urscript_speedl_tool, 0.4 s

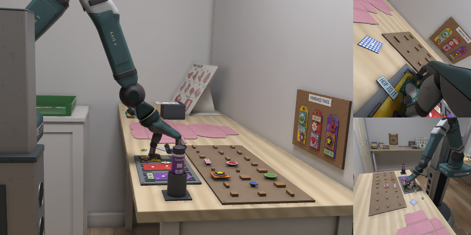R -16 344 1198, 1 100 0, 97 -1 24, 25, tips 16 19 107, 16 74 108, 6 44 72. Base. Camera 343, 1 17 99, 100 -4 0

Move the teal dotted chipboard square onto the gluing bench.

speedl(in_tool([0.000, 0.000, -0.010, 0.00, 0.00, 0.00]), a=5)
rq_move(228)
set_thumb([0.000, 0.000, 0.000])
set_index([0.002, -0.004, 0.000])
set_middle([0.000, 0.000, -0.009])
set_base([0.000, 0.000, 0.000])
